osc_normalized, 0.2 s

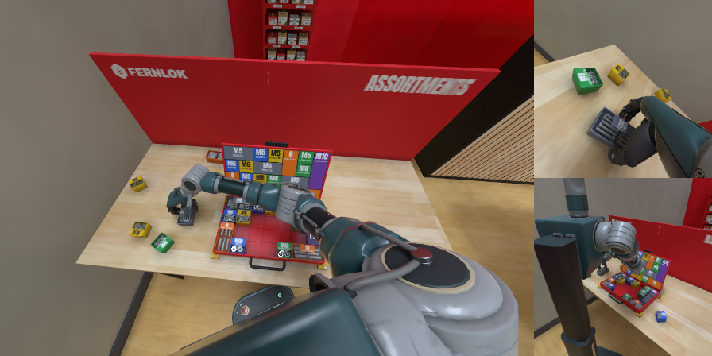R 520 179 44, 0 0 -100, 29 96 0, 59, tips 15 9 125, 24 83 125, 6 83 126, -10 41 66, -21 39 59. Base. Head -20 55. Camera 122 -26 712, 54 -19 -82, -34 -94 0

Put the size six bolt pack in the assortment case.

[0.001, 0.001, -0.038, 0.000, 0.000, 0.000, 0.27, 0.000, 0.037, 0.000, 0.000, -0.049, 0.000, 0.000, -0.047, 0.000, 0.000, 0.000, 0.000, 0.000, 0.000, 0.000, 0.000, 0.000, 0.000, 0.000, 0.000]
